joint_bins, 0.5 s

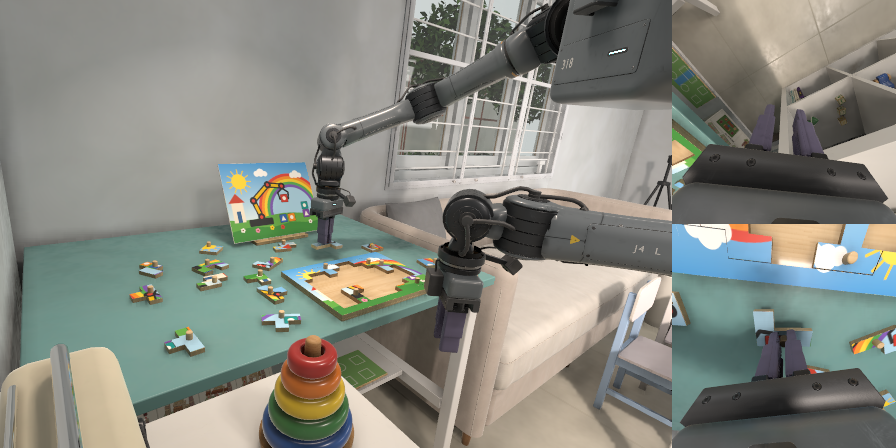R joints 53 40 -74 58 -67 -18 134, 520 -369 59, 0 0 -100, 57 82 0, 11. L joints -18 10 -25 114 8 -93 19, 291 134 73, 0 0 -100, 0 100 0, 28. Torso joints 517. Base. Camera 482 690 408, 1 -96 -27, -100 -3 8

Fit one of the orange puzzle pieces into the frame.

121 150 111 212 125 110 63 0 128 128 128 128 128 128 128 76 128 128 128 128
